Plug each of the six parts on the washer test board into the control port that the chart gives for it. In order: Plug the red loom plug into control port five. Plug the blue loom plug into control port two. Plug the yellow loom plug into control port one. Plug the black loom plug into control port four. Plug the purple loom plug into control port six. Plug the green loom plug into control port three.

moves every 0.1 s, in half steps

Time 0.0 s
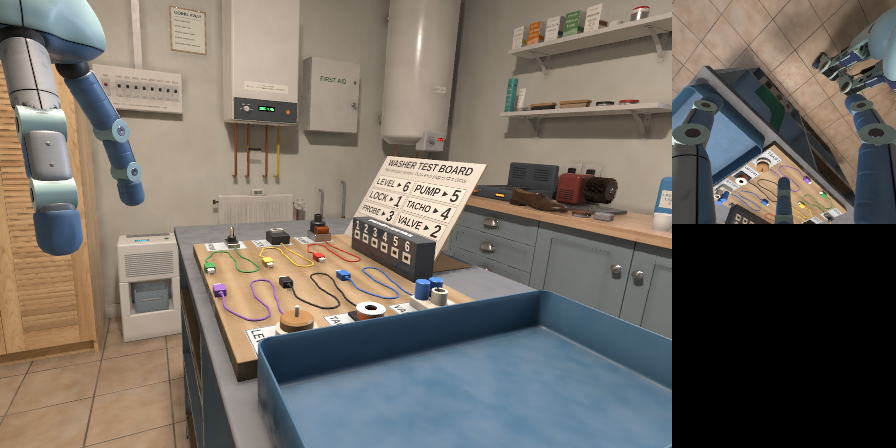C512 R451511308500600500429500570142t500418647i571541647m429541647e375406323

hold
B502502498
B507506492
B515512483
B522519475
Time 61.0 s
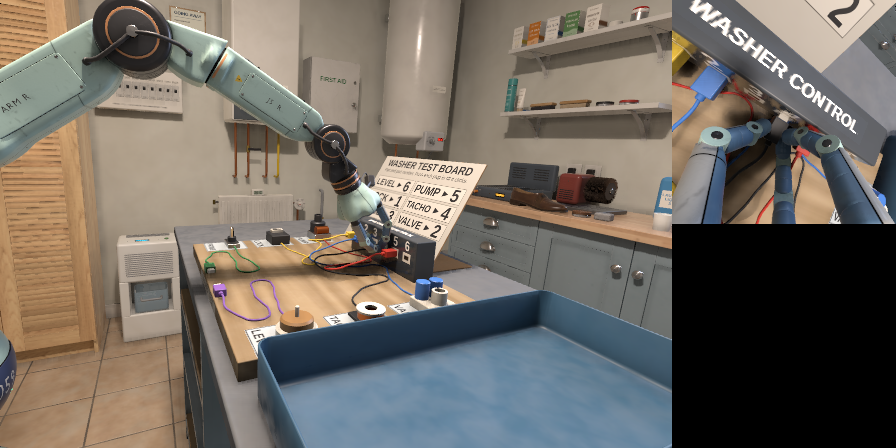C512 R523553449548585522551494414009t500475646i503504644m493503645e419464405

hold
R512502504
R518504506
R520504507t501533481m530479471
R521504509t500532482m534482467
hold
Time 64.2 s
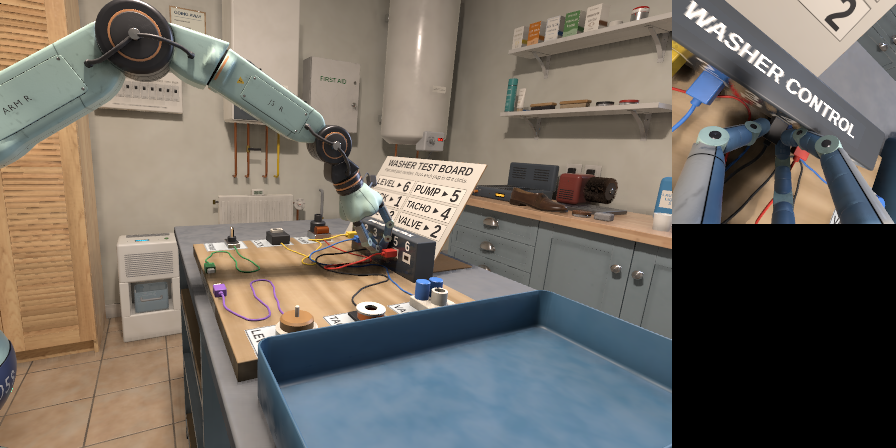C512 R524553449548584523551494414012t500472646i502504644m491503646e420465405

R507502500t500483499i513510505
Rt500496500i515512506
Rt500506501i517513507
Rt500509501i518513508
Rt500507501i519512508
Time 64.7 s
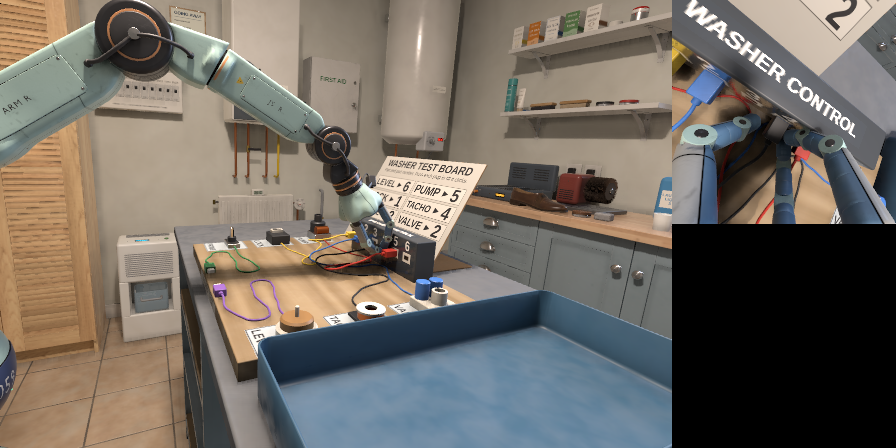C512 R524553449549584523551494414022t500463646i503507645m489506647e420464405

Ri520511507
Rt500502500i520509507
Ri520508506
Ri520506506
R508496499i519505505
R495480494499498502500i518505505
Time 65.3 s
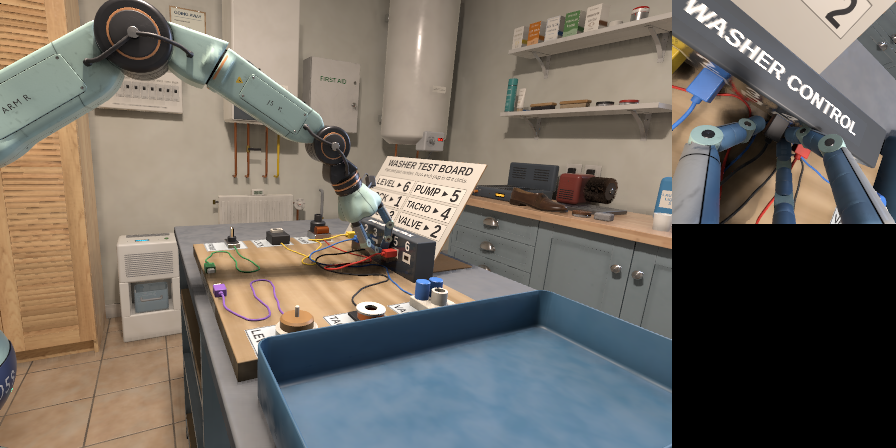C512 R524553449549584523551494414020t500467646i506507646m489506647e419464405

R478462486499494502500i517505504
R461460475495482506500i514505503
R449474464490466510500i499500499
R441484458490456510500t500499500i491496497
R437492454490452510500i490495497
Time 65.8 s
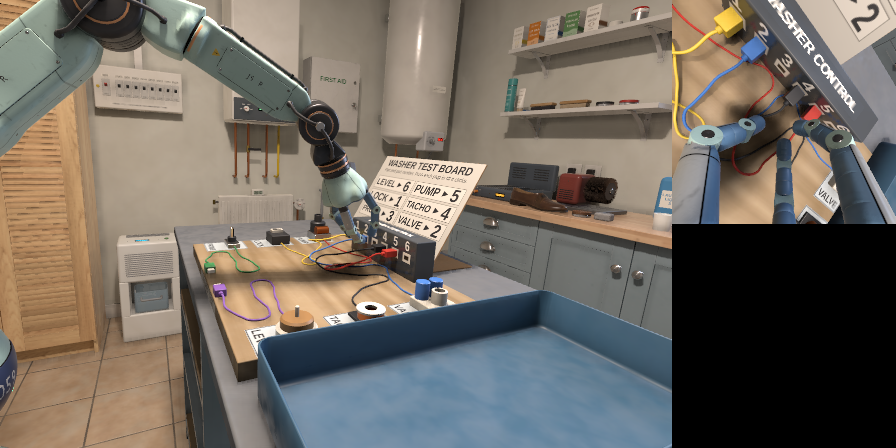C512 R511546441537588528572492431026t500467646i515509648m489506647e412454399

R432496454492452511500i493496498
R432500454493452510500
R429500451496452509500
R429502451498452509500
R429502451500452507500
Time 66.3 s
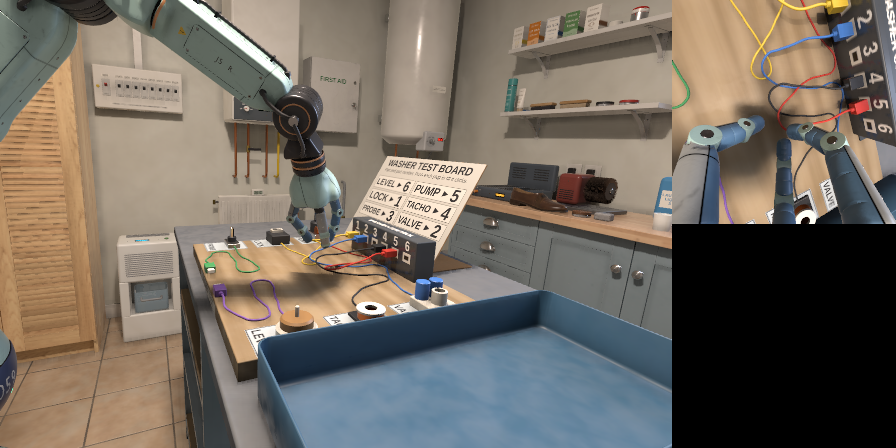C512 R492545428516592536595495469022t500466646i510506647m489506647e406447391

R428502453502452507500
R426504452504452505500
R426506452506452505500
R423506452508452503500
R423508452509454504500
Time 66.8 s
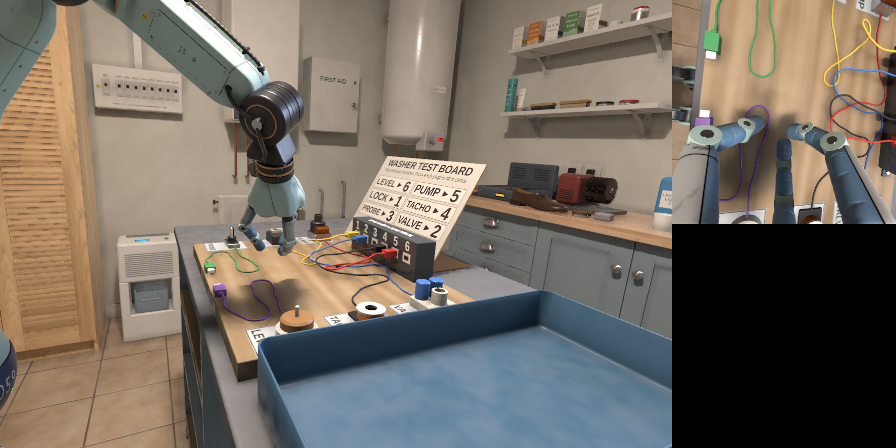C512 R471546416496590544599498512022t500466646i510506647m489506647e400442386

R425510453509456504500
R431514455510462503500
R443520462509470502500
R455524471506478502500
R466524479504486501500
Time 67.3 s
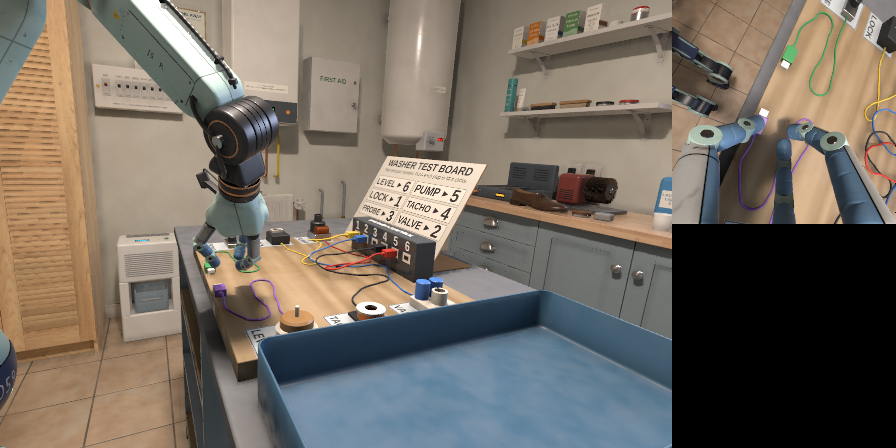C512 R455551406482586549592497539022t500466646i510506647m489506647e399441382

R476522485502492501500
R487518490
R495512496
R500506500
hold
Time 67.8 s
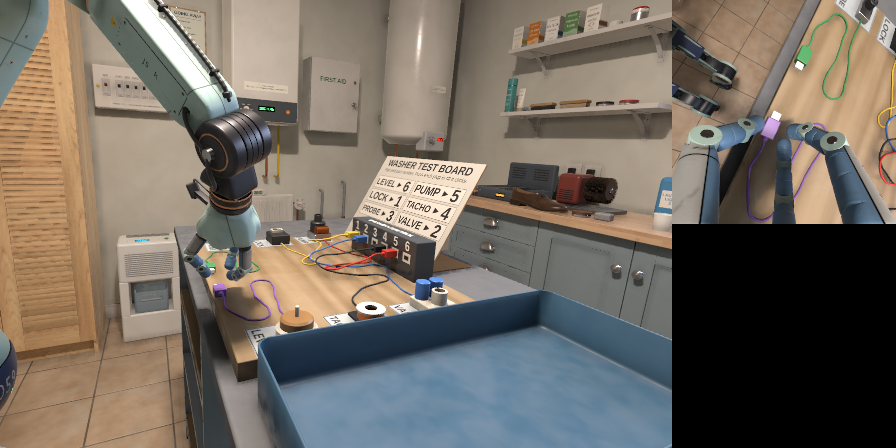C512 R453555404481585548591497541022t500466646i510506647m489506647e400442381

hold
hold
R506514499
R508528499503500500500
R506530499
R503526500
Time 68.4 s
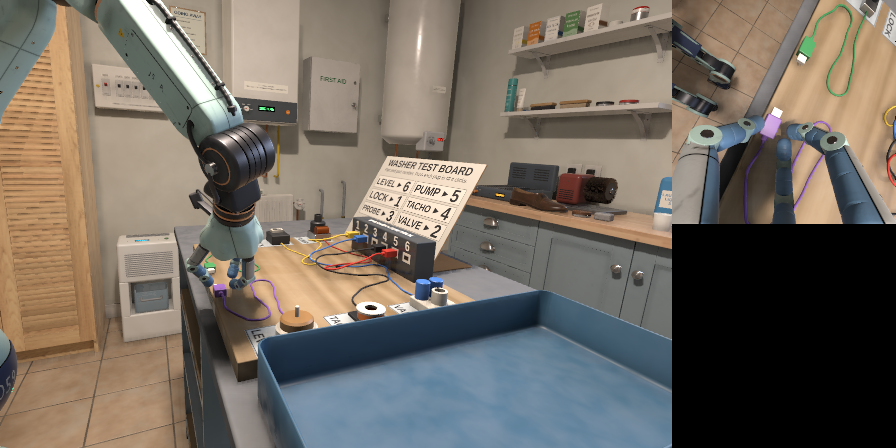C512 R454559404481585549591497541022t500466646i510506647m489506647e404444381

R500520500
R500514500
hold
hold
hold
Rt500504501i496497500m504498501
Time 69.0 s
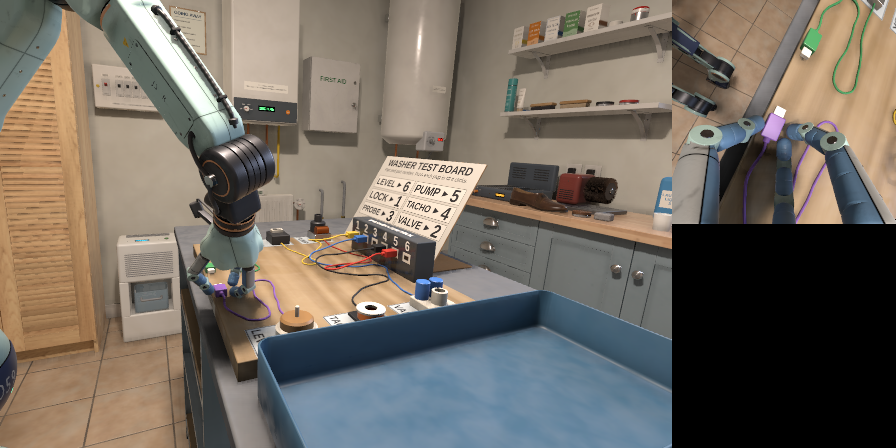C512 R454562404481585549591497541022t500466646i510506647m490506646e406445381

R500502500
R500504500t500505500i495497500m504497500
Rt500506500i496497500m504497500
Rt500507498i492496495m507495496
Rt500518493i478488483m521487484
R502490501497504500500t500529485i467481468m532481468
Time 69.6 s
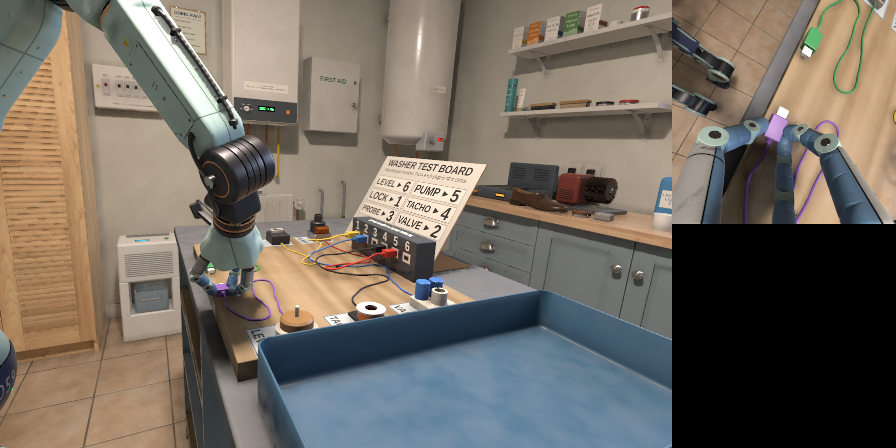C512 R454563404481585549591497541011t500472647i506503647m495503647e406446381

R504476501497508500500t500525488i471484474m528483474
R510468503496512499500t500522490i474485478m525485478
R518466506494518501500
R528466509492526501500
R537470511490532500500
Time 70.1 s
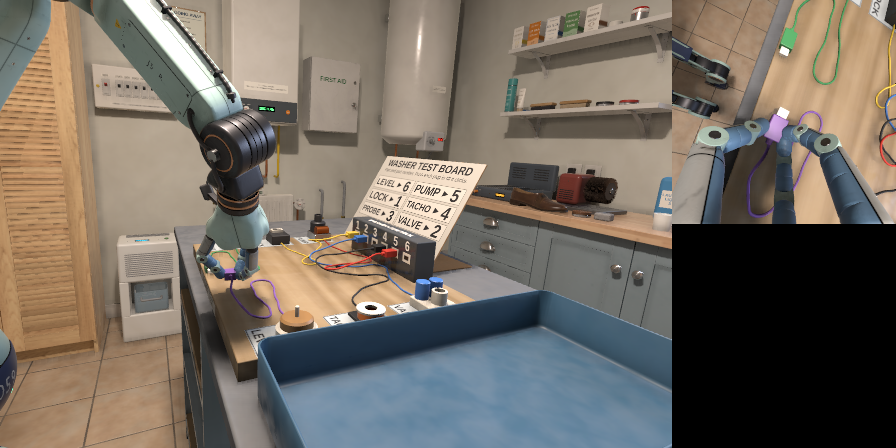C512 R458555405488587547596499527010t500473646i506503646m496503646e400442382

R550472513490542500500
R560476518490548500500
R565480520491550498500
R568484519492550497500t500525488i471484474m528484474
R569488522495552496500t500528486i468482470m531482470
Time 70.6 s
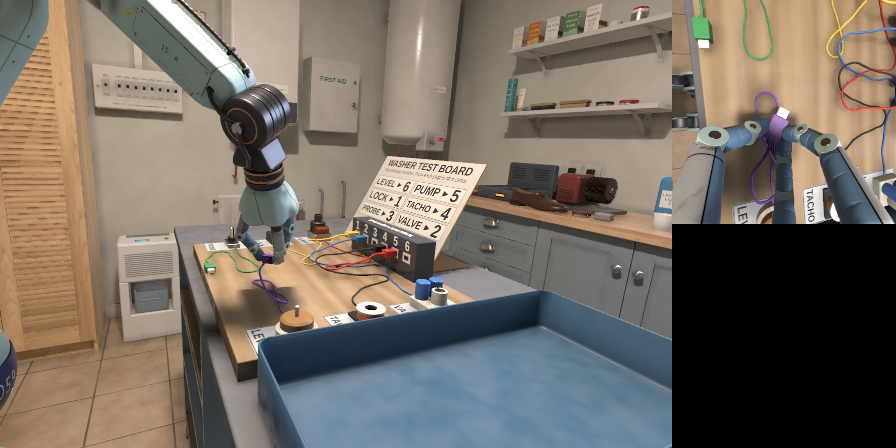C512 R475549409507591540599499484010t500473646i506503646m496503646e398441384

R570492523498550496500t500530483i466481465m533480465
R575496524499550494500
R577498524502550494500t500530484
R576500525505548494500
R575502527506548492500
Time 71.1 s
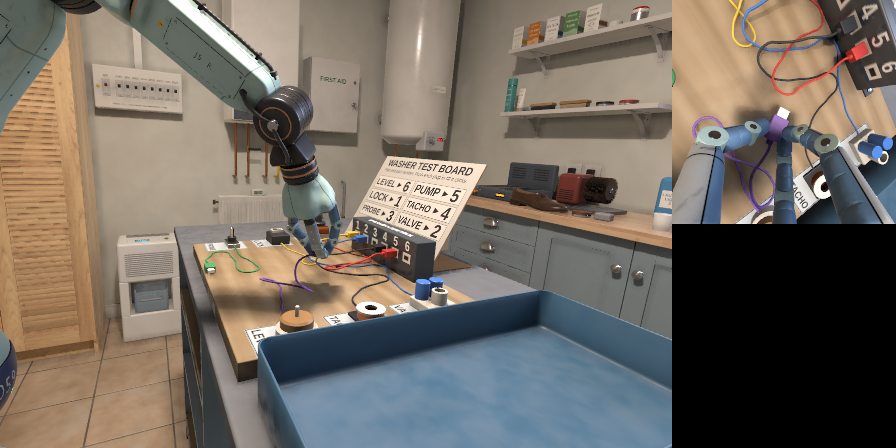C512 R496548416527591532581497441009t500473646i505503646m496503646e404445388

R575504527506546492500
R578506526507546490500
R573510526510542490500
R568514526510538490500
R560520523508528493500
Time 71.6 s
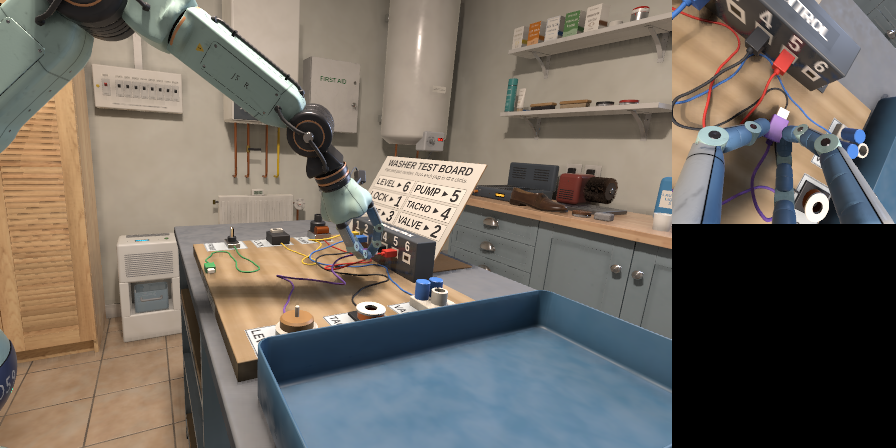C512 R517549422545586524551497414009t500473646i505503646m496503646e413453393

R550524520506518495500
R541518516504510495500
R532508514
R520504510t500527486i468482469m531481469
R511502506t500521490i473485477m526485477
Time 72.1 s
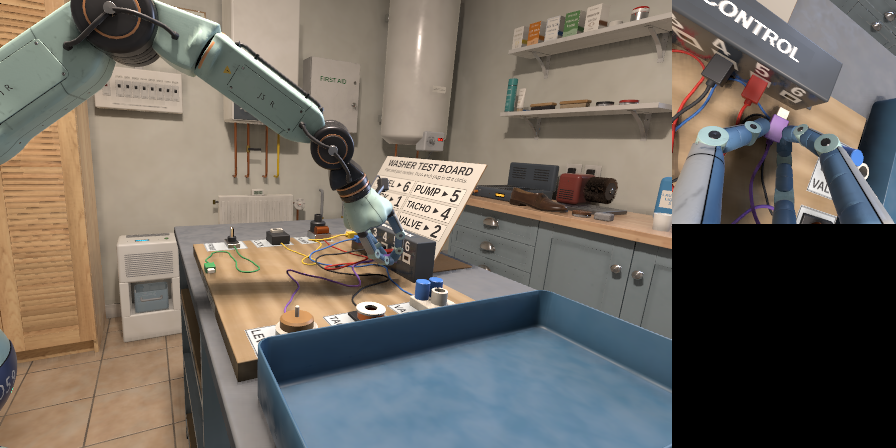C512 R527553427549584522543499410009t500473646i505503646m496503646e419460395

R506500502i474485478m525485478
hold
hold
hold
R505502504498502499500
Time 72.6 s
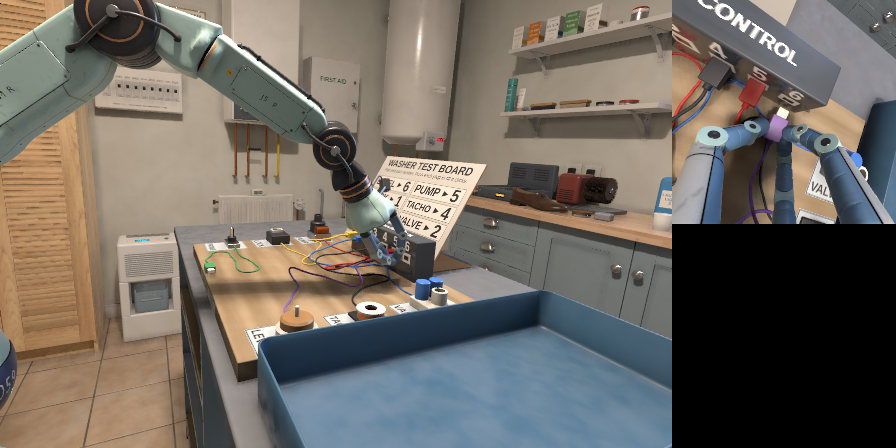C512 R528553427549584522543498410010t500473646i506503646m496503646e420461396

R511504506498504499500
R511504506
R509502504
R509498504
R508500503
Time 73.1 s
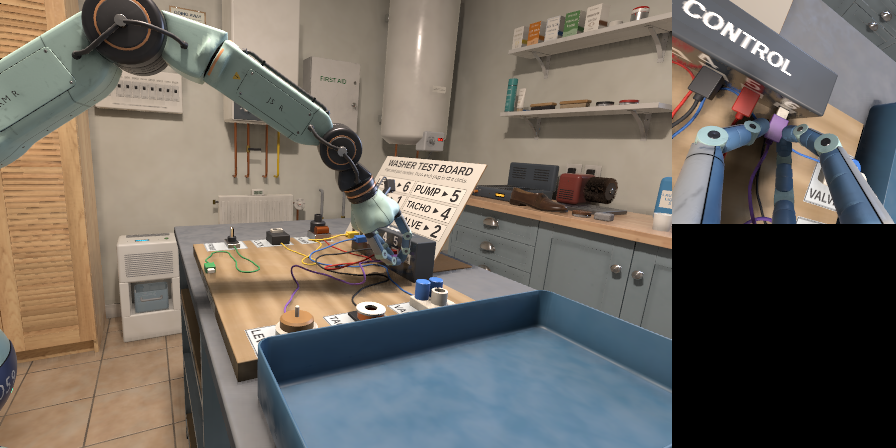C512 R530554428550584521541498409010t500473646i506503646m496503646e422463397

R508502503
R508500503
R509500504
R511500506t500525489i471484474m528484474
Rt500527487i468482470m531482470
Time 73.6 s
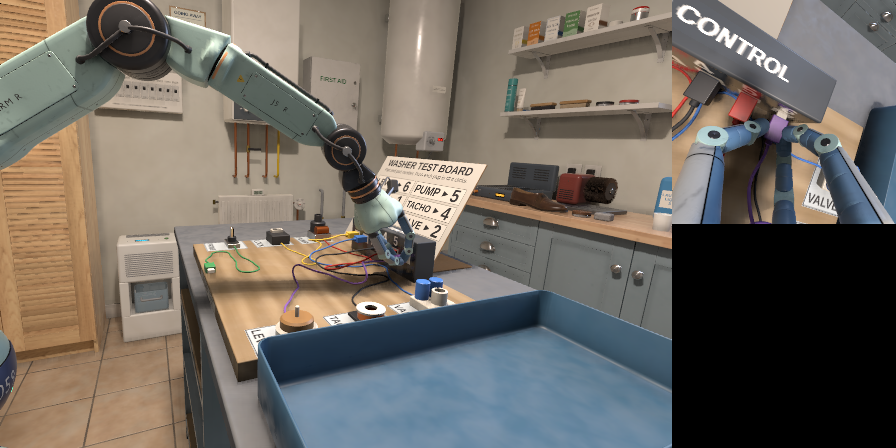C512 R532554429550584521542498409009t500473646i505503646m495503646e423465397

Rt500530484i466481465m534481465
hold
Ri466481466
R506500502
R510500503
R515502506
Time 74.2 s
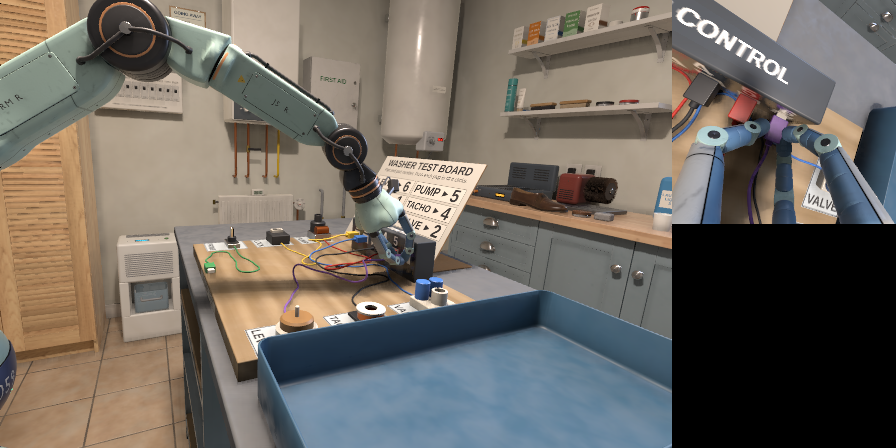C512 R532554429550584521542498409009t500473645i505503646m495503646e423465397

R517504508
R520504507
R514502505
hold
R508502503
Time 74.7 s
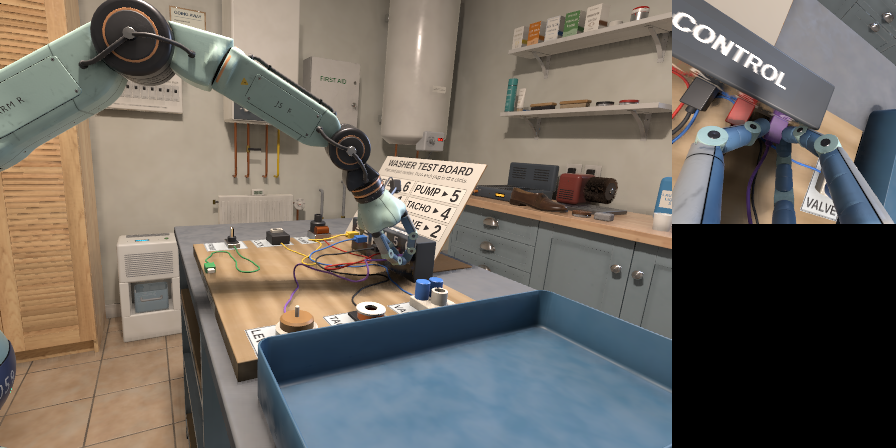C512 R533554430549584521542498409009t500474645i505503646m495503646e424467397

R503502500
R503502500
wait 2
Rt500493502i498499496m503498496
Rt500489503i507504501m493504501
Rt500487504i507504501
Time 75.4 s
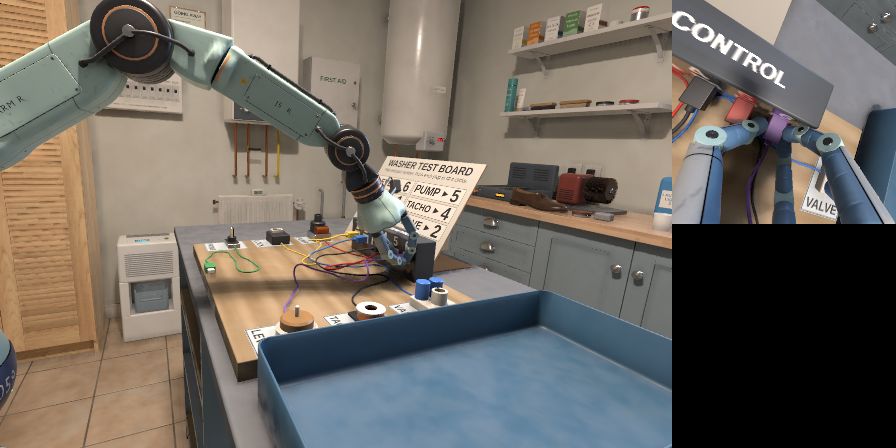C512 R533554430550584521542498409015t500468647i506503645m493504645e424466397

R502500501t500494502i512507503
Rt500501500i514507504
Rt500506498i516507505
Rt500510496i519507506
Ri522506507
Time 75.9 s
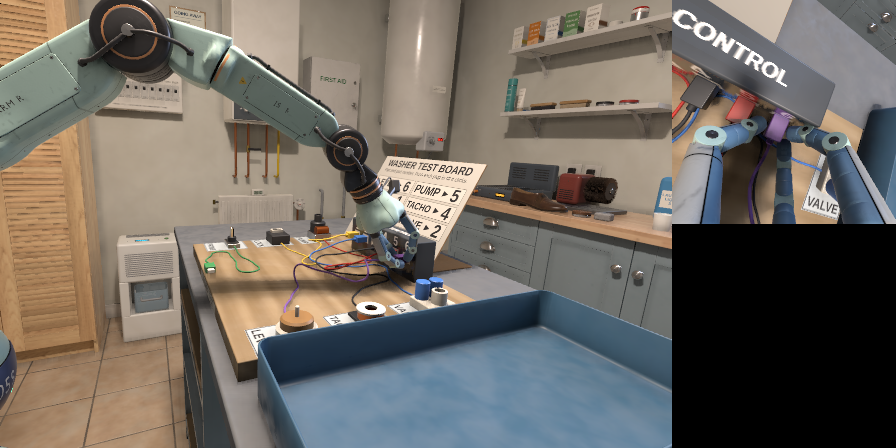C512 R533554430550584521541498409020t500471646i508507645m489507647e423466397

Rt500501499i523504506
Rt500499501i524503506
Rt500497501i524501505
Rt500497502i525501505
R506494502t500498501i524500504
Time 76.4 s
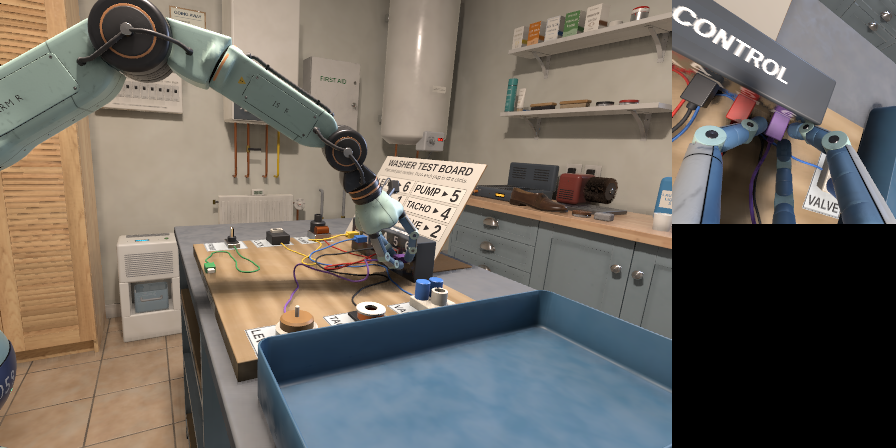C512 R532554429550584521541498409022t500469647i512506647m488507647e423466397

R492478497498498499500t500500501i523501504
R476460492494496498500t500501499i521501503
R456458495483486500500i513502502
R440468500469474501500t500501499i498502499
R428478506460466503500
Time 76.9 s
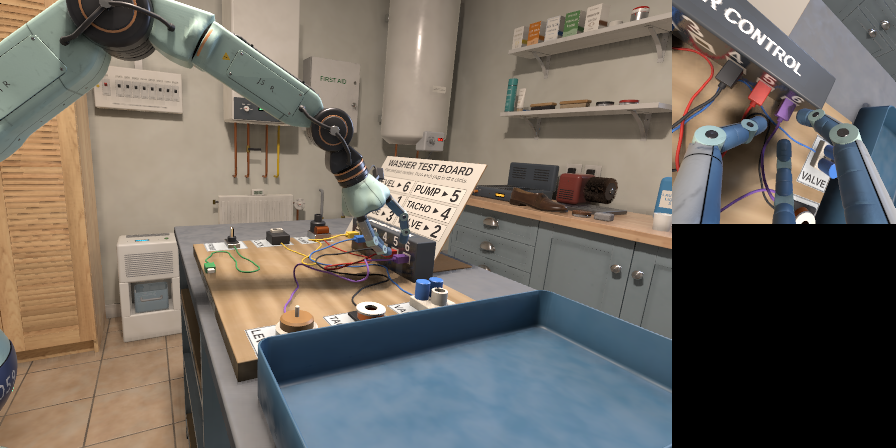C512 R524547428549586516550487415033t500469647i529508650m488507647e415457397

R420486510456462505500
R416492509456462505500
R414494508458464506500
R413496509460464510500
R412498511460464510500
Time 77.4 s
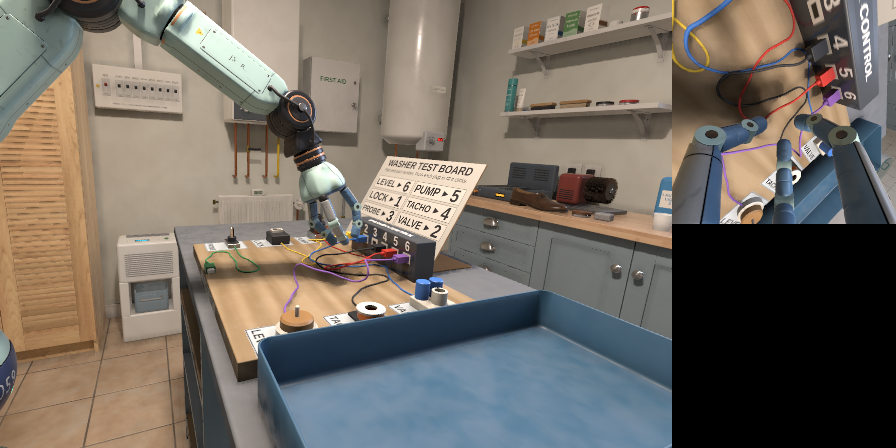C512 R501544430543590498576463447030t500470646i524508649m488507647e403447400

R410500510460462513500
R410500510462464514500
R412502511464464515500
R409504511462464517500
R409504511464464518500
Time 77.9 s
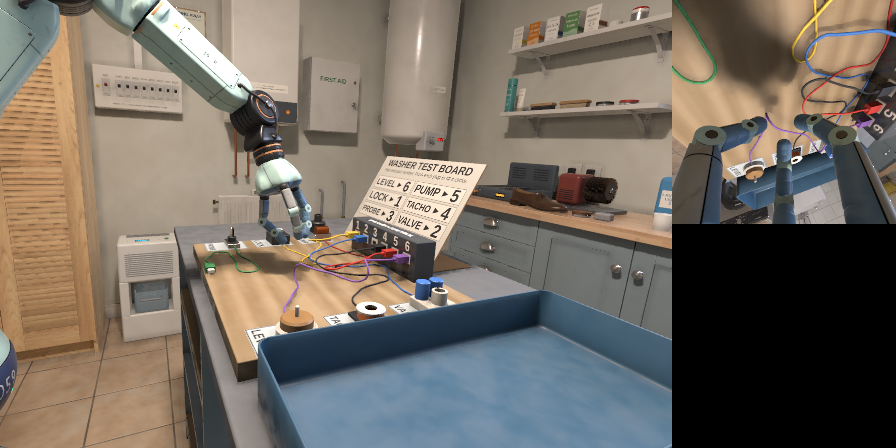C512 R477544433536591479592461490030t500470646i524508649m488507647e393442402

R406506511464464521500
R406508509464464521500
R408512508466466522500
R412516511470468523500
R416520509473472522500
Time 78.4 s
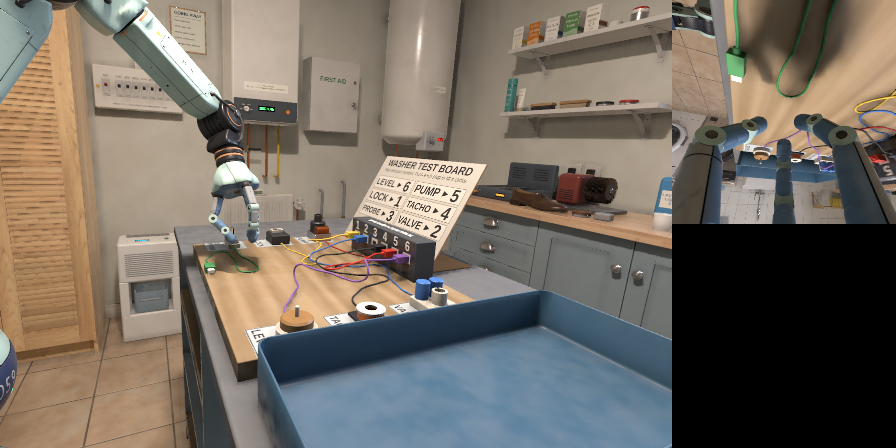C512 R452547436530588462593482531030t500470646i524508649m488507647e387440405

R429522504478478519500
R445524503485484514500
R459526504491490508500
R470522503495496506500
R483516502498498503500
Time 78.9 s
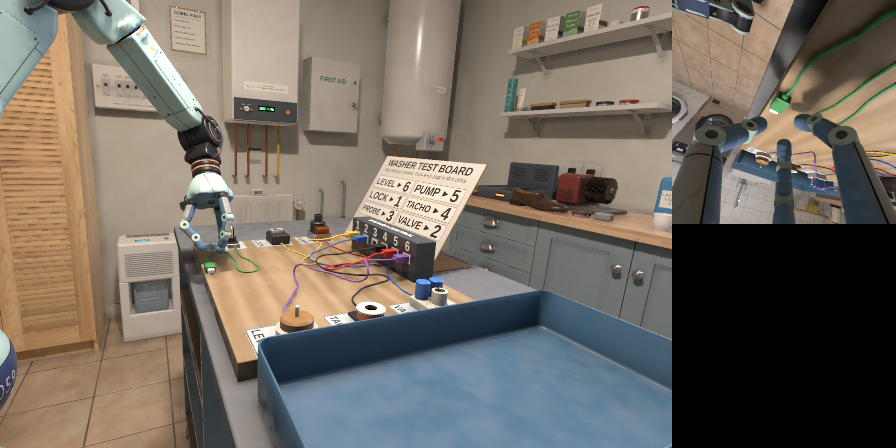C512 R438553437526585455589496545030t500470646i524508649m488507647e385441409

R494512501
hold
hold
hold
Rt500496500i490498499m501499500
Ri488498498
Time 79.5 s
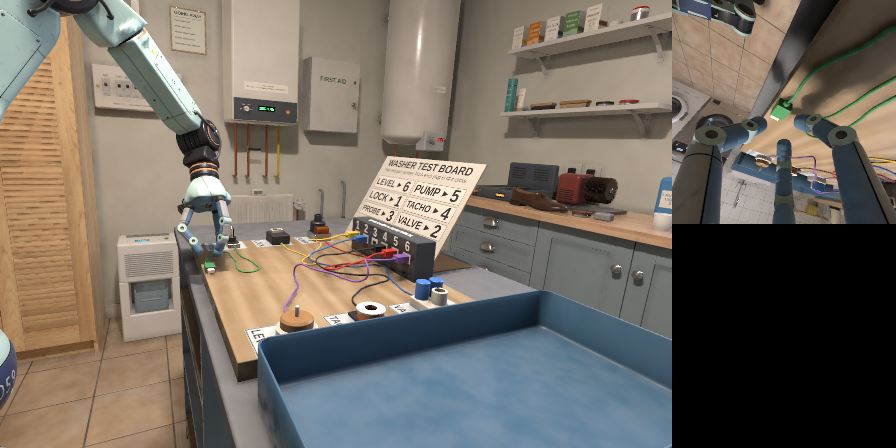C512 R437554437526585455589497545029t500469646i522508649m489507647e386441410

Ri489498498
hold
Ri497499499
hold
hold
Ri499500500
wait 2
R503514502
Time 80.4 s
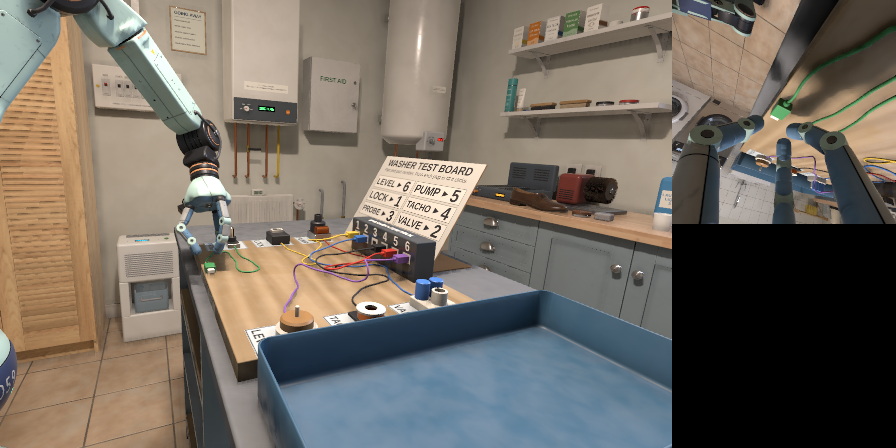C512 R437554437526585455589497545023t500466646i510506647m489506647e386441410

R506528505500502500500
R505532504
R502528501
R500520500
R500512500
